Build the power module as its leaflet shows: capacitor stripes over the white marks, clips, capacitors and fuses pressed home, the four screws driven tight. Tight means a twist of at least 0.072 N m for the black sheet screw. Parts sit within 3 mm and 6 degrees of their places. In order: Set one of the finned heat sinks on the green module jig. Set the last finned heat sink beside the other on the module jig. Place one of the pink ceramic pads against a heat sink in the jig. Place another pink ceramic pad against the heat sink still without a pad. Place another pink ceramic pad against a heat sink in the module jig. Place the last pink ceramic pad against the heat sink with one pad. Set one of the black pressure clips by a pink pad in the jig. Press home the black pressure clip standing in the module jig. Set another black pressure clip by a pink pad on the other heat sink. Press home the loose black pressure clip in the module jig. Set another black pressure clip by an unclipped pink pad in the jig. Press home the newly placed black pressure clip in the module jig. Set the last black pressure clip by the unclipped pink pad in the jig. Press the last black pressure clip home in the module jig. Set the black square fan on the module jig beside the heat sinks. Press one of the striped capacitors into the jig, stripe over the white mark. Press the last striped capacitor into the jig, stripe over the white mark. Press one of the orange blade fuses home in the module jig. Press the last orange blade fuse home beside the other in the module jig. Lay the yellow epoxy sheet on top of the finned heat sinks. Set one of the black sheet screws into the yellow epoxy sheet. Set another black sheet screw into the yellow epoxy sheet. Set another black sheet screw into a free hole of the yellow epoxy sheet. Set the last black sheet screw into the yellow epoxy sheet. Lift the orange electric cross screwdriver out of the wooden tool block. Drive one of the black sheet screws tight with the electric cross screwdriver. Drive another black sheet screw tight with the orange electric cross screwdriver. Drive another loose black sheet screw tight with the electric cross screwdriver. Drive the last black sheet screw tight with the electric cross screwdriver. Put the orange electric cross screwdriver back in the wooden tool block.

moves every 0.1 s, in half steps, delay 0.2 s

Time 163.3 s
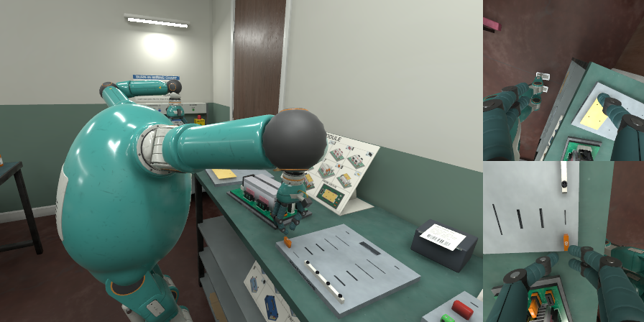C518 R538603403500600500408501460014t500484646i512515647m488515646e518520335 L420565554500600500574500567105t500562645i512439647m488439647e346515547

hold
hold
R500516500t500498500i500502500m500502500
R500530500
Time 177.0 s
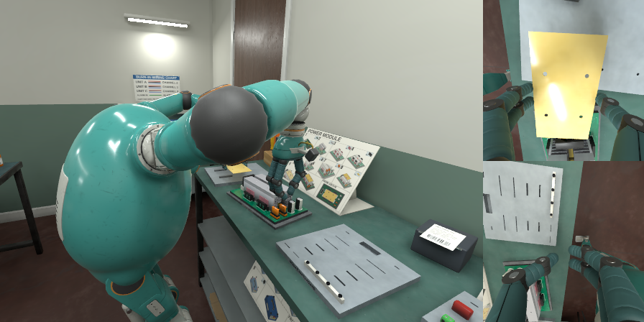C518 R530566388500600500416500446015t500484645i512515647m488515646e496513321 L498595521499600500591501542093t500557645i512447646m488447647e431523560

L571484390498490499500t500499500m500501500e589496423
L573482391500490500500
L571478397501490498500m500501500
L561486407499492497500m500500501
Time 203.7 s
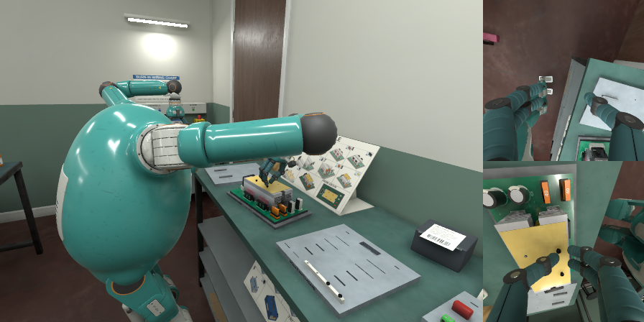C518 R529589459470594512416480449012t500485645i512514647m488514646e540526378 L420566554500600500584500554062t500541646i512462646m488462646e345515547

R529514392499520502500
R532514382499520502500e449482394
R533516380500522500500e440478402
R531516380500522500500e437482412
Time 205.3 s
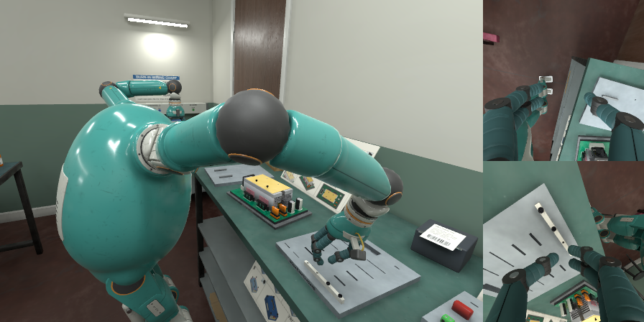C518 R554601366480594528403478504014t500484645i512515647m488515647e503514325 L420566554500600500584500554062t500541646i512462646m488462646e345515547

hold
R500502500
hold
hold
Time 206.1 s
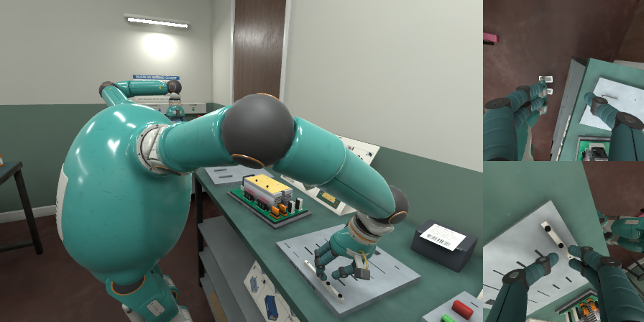C518 R555608363480594528403478506015t500484645i512515647m488515647e505515326 L420566554500600500584500554062t500541646i512462646m488462646e345515547

R500512500
hold
hold
Rt500506500i500494500m500499500
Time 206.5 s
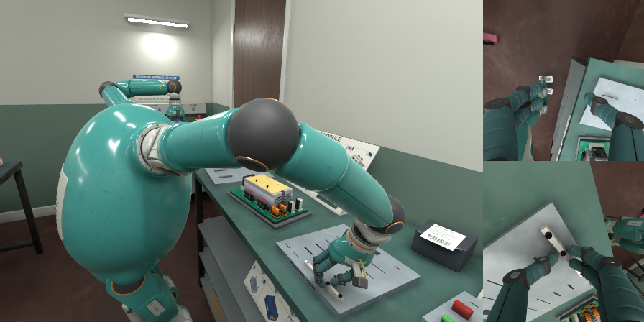C518 R555612363480594528403478506015t500483646i512516647m488515647e506517326 L420566554500600500584500554062t500541646i512462646m488462646e345515547

hold
Rt500506500
Rt500506500i500494500
Rt500506500i500494500
Rt500502499i500498499m500498499
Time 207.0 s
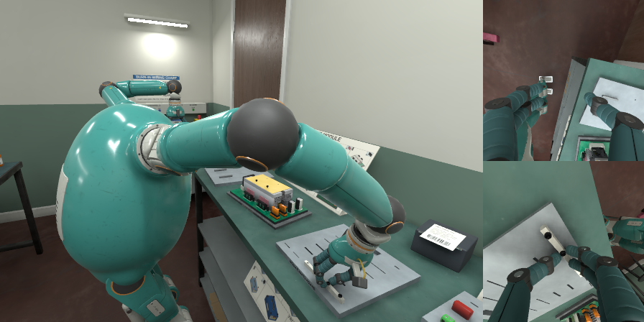C518 R555612363480594528403478506007t500489646i512511647m488515647e506517326 L420566554500600500584500554062t500541646i512462646m488462646e345515547

R500498500m500497499
R500494500
R500488500m500499500
R500482500
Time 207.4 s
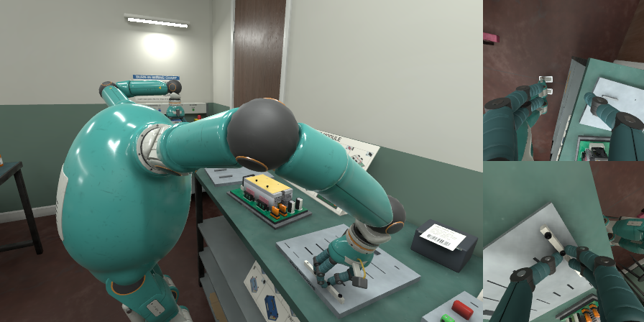C518 R555612363480594528403478506005t500490646i512510647m488514647e506517326 L420566554500600500584500554062t500541646i512462646m488462646e345515547

R500480500
R500482500502500501500
R500474506
R499458516500498500500
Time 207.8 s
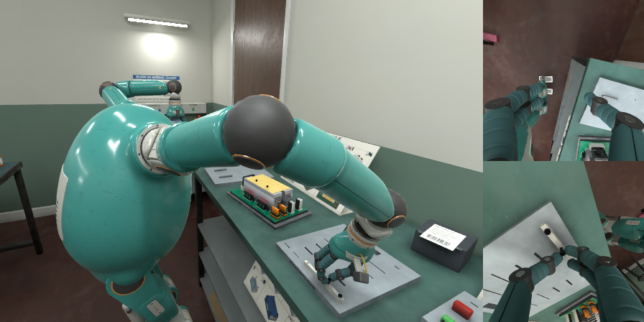C518 R555608362480594528403478506004t500490646i512510647m488513646e505515326 L420566554500600500584500554062t500541646i512462646m488462646e345515547

R494454534500494500500
R492468554500490500500
R491480579500486500500
R488486601499480502500
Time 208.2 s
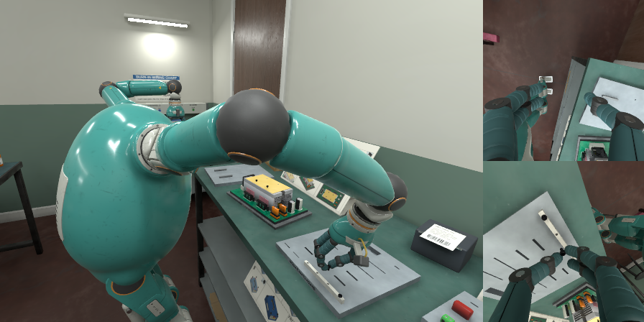C518 R554602365480594528403478505004t500490646i512510647m488513646e503514325 L420566554500600500584500554062t500541646i512462646m488462646e345515547

R484486612499478502500
R483484618500476500500
R483484623500476500500e561522548
R483486623500476500500e565520560
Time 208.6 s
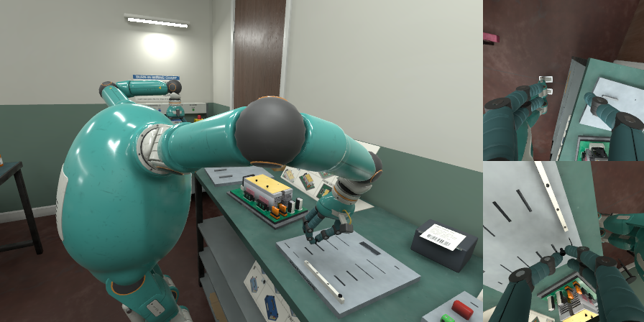C518 R552597387476594525403477490004t500490646i512510647m488513646e510517329 L420566554500600500584500554062t500541646i512462646m488462646e345515547

R485484625502476501500e566518571
R483486623502476501500
R483484623500476500500
R484484621500476500500
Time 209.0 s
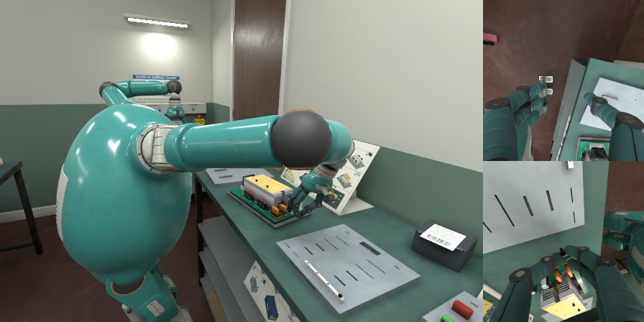C518 R548593415471594520407477472004t500490646i512510647m488513646e525522342 L420566554500600500584500554062t500541646i512462646m488462646e346515547

R483484623502476501500
R483486623500478500500
R485486617501478498500
R487486603501480498500e516502603
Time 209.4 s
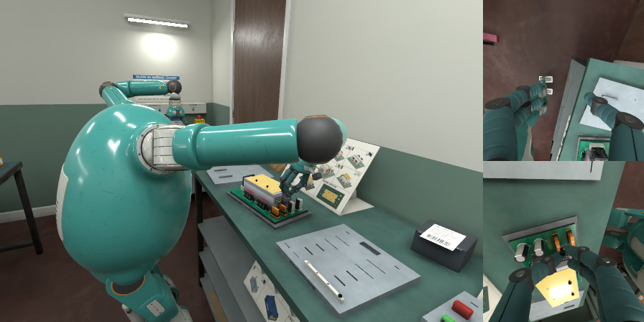C518 R544590442468594514413477455004t500490646i512510647m488513646e537526364 L420566554500600500584500554062t500541646i512462646m488462646e345515547

R487492582502484501500e508498588
R491498564502488501500e504504570
R495510544500492500500
R498522527
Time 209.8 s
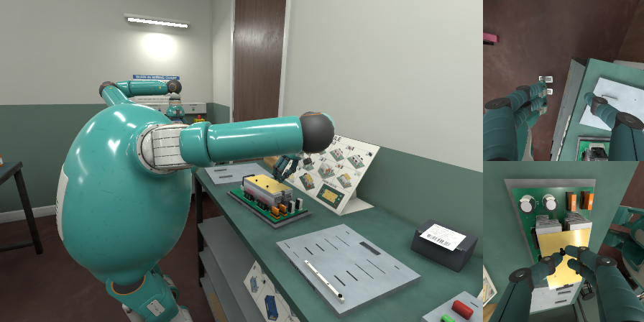C518 R541587465466594509421477443004t500490646i512510647m488513646e541527387 L420566554500600500584500554062t500541646i512462646m488462646e345515547

R498526512
hold
R500502500
hold
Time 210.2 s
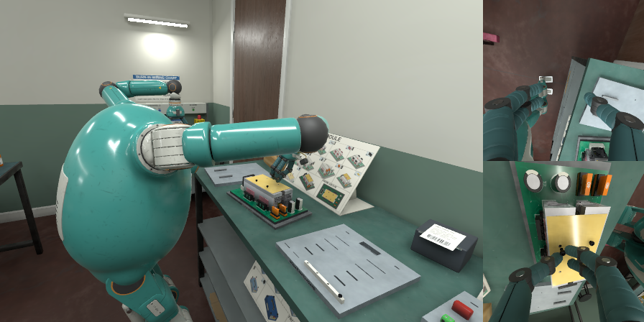C518 R540590472466594507423477440004t500490646i512510647m488513646e542530395 L420566554500600500584500554062t500541646i512462646m488462646e345515547

hold
R500504500497500495500
R498508501495500490500
R496508501496500493500
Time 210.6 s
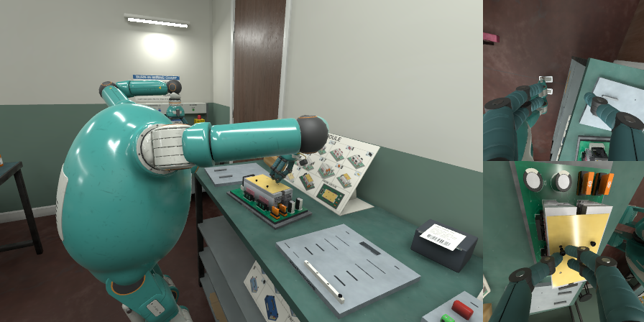C518 R540591472467594507423477440004t500490646i512510647m488513646e542530395 L420566554500600500584500554062t500541646i512462646m488462646e345515547

R498506501
hold
hold
hold
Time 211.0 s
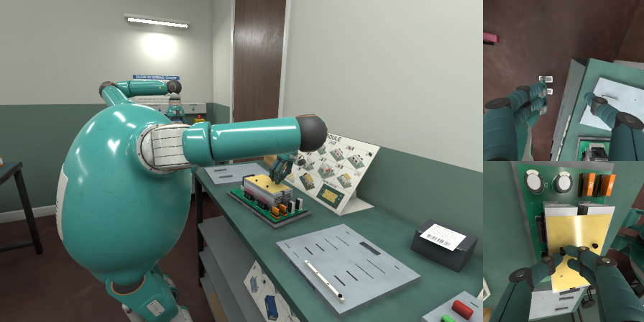C518 R540593472471595505422480441004t500491645i512510647m488513646e542529396 L420566554500600500584500554062t500541646i512462646m488462646e345515547

Ri500499500
Rt500499500i500501500m500501500
Rt500497500i500502500m500503500
Rt500496500i500504500m500504500
Rt500495501m500503500
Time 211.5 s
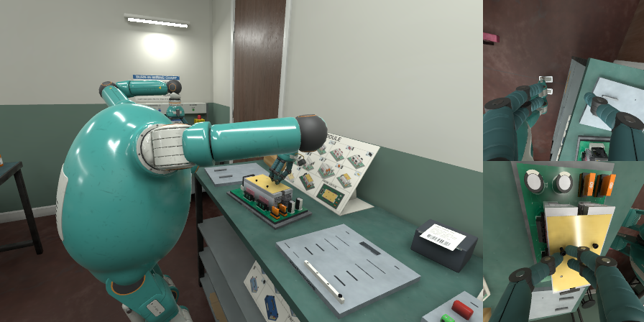C518 R540593472471595505422479441004t500491645i512511647m488513646e542529396 L420566554500600500584500554062t500541646i512462646m488462646e345515547

Rt500495501m500499500
Rt500495501
Rt500495501 L500500500
Rt500495501
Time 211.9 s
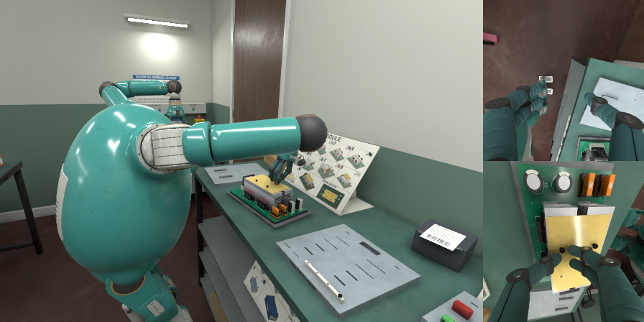C518 R540593472471595505422479441010t500488645i512514647m488515646e542529396 L420566554500600500584500554062t500541646i512462646m488462646e345515547

R501498498
R502484494
R502472486500502500500t500497501
R506478468500506500500i500501499
R507496450500508500500t500501500m500501500
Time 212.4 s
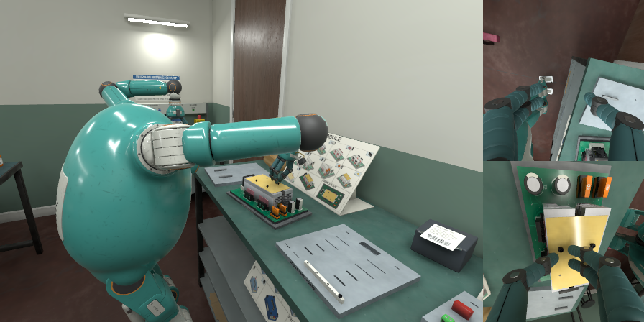C518 R540590471471595505422479441014t500484645i512515647m488514646e542529395 L420566554500600500584500554062t500541646i512462646m488462646e345515547

R512508428500512500500t500501500
R515512410502516501500
R518516393501518502500
R520520379501520502500
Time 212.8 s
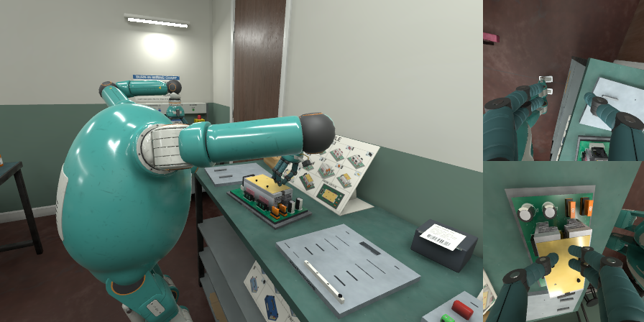C518 R542590458472596508417480447014t500484645i512515646m488515646e541527384 L420566554500600500584500554062t500541646i512462646m488462646e345515547

R520520374501522502500
R519518376499522502500e451480395
R519518376500522500500
R519520376502522501500
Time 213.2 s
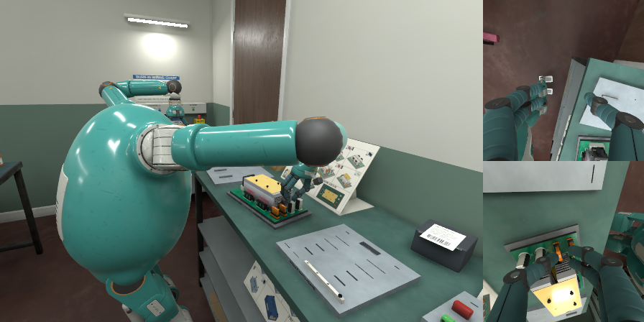C518 R546594431472595514410479461014t500484646i512515646m488515646e535526358 L420566554500600500584500554062t500541646i512462646m488462646e345515547

R520520374501522502500
R522520375501522502500
R521520377500522500500
R520520374500522500500
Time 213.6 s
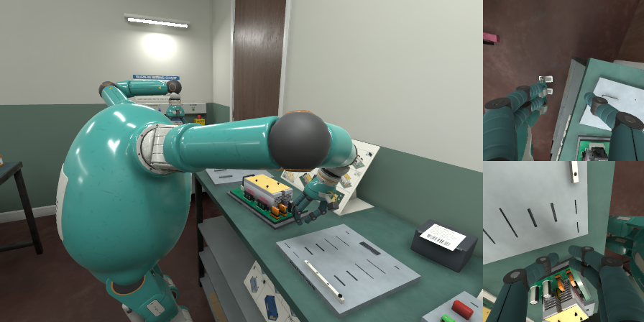C518 R551598403474595520405479476014t500484646i512515646m488515646e522522339 L420566554500600500584500554062t500541646i512462646m488462646e345515547

R522518375502522501500
R520518379502522501500
R519518389500520500500
R516516400499518502500
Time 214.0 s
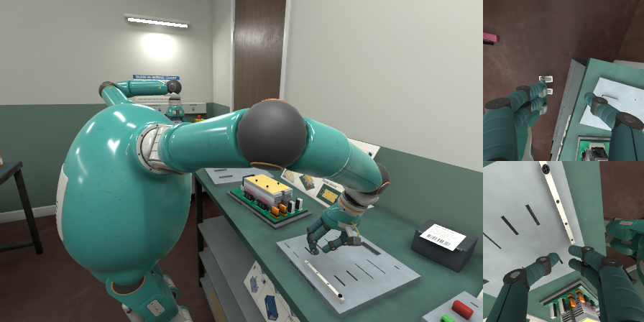C518 R555602376477594525403479493014t500484646i512515646m488515646e510517329 L420566554500600500584500554062t500541646i512462646m488462646e345515547

R513512422500514500500
R510508447500510500500
R504506472
hold
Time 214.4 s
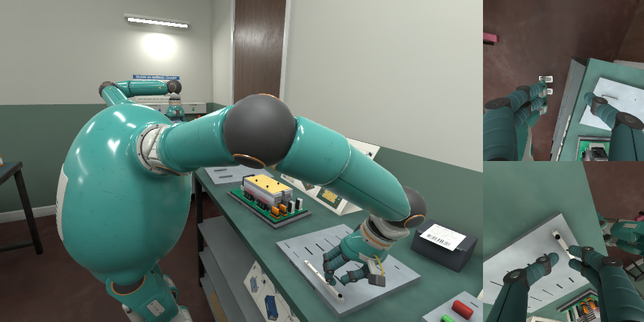C518 R558605356480594528403478505014t500484646i512515646m488515646e505515326 L420566554500600500584500554062t500541646i512462646m488462646e345515547

hold
hold
hold
R499514502t500499500
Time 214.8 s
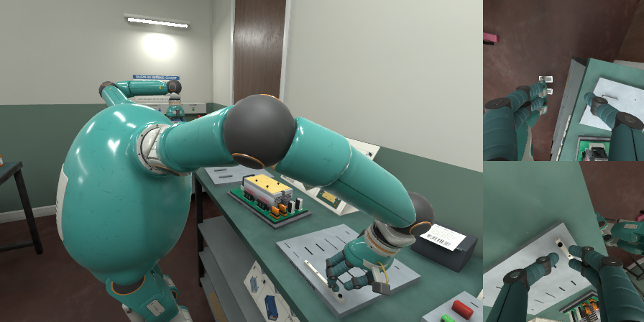C518 R558606354480594528403478506014t500484646i512515646m488515646e505515326 L420566554500600500584500554062t500541646i512462646m488462646e345515547

R499530502
R500530500
R500522500
R500512500
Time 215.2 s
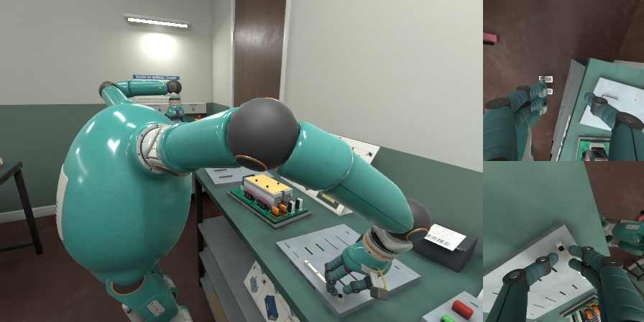C518 R558609354480594528403478506015t500484646i512515646m488515646e506516326 L420566554500600500584500554062t500541646i512462646m488462646e345515547

hold
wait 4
Rt500505500i500496500m500495500
hold
Rt500505500i500496500m500501500
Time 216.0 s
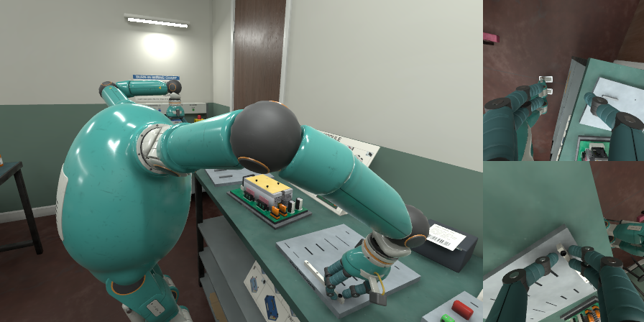C518 R558612354480594528403478506015t500484645i512515646m488515646e507517327 L420566554500600500584500554062t500541646i512462646m488462646e345515547

Rt500505500i500496500m500501499
Rt500505500i500496500
R500502500t500505500i500496500
Rt500501499i500499499m500499500
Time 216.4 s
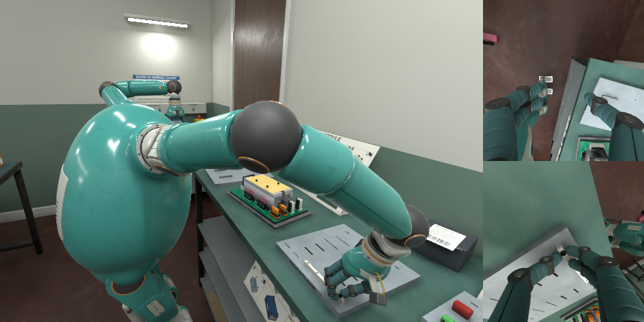C518 R558612354480594528403478506007t500490646i512511647m488515646e507517327 L420566554500600500584500554062t500541646i512462646m488462646e345515547

hold
R500498500
R500494500
R500488500
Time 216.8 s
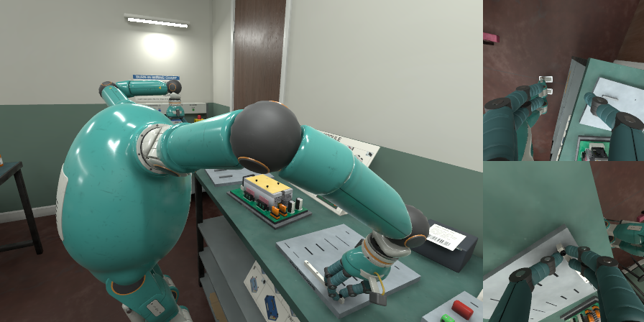C518 R558612354480594528403478506006t500490645i512511646m488515646e507517327 L420566554500600500584500554062t500541646i512462646m488462646e345515547

R500482500i500499500
R500480500
R500480500
R498472506
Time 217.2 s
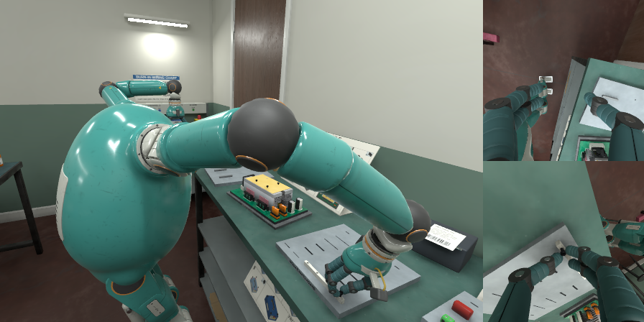C518 R558610354480594528403478506005t500491645i512511646m488514646e506517326 L420566554500600500584500554062t500541646i512462646m488462646e345515547

R497458516500498500500
R493456531500494500500
R489468551500490500500
R483482574499484502500
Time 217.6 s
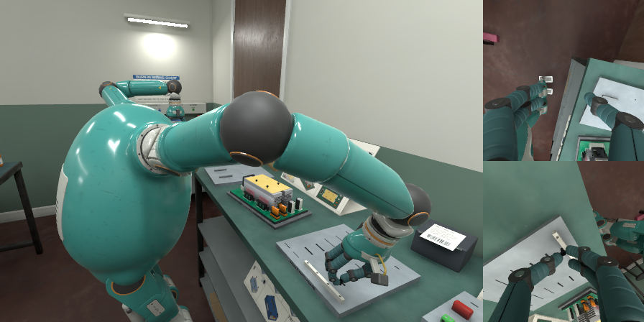C518 R558602356480594528403478505005t500491645i512511646m488514646e504514326 L420566554500600500584500554062t500541646i512462646m488462646e345515547

R479488596499480502500
R477488610500478500500
R475488616500476500500
R474488618500474500500
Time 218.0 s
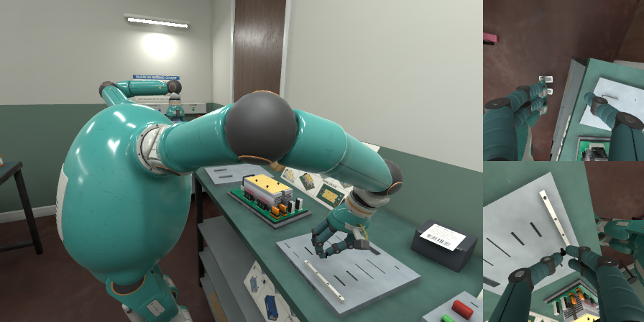C518 R554597374476594525403478492005t500491645i512511646m488514646e506515327 L420566554500600500584500554062t500541646i512462646m488462646e345515547

R474488620502474501500e553522539
R476488620502476501500e558516551
R476488620500476500500e564516564
R474488618500476500500e562520571
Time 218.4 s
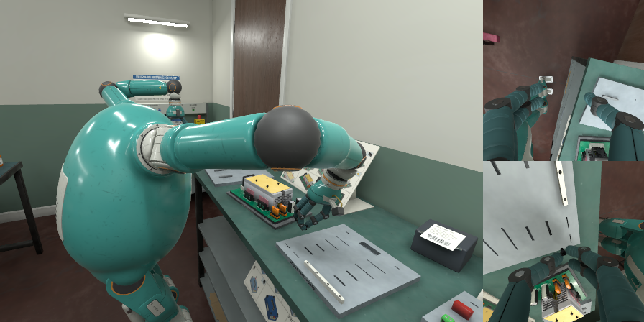C518 R549595397472594521406478476005t500491645i512511646m488514646e516519333 L420566554500600500584500554062t500541646i512462646m488462646e345515547

R474488618500476500500
R474488620502476501500
R474492620500474500500
R476488620500474500500i500498499
